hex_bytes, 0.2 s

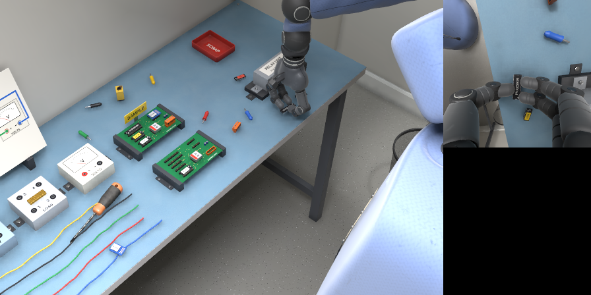R 207 1346 1399, 0 100 1, -61 -1 79, 8, tips 0 -16 159, 15 15 160, -15 14 160. Base. Camera 1373, 1 74 68, 100 -1 0

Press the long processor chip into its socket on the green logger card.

7FE7FE7F8800800800FFF800800800800800800800800800800800800
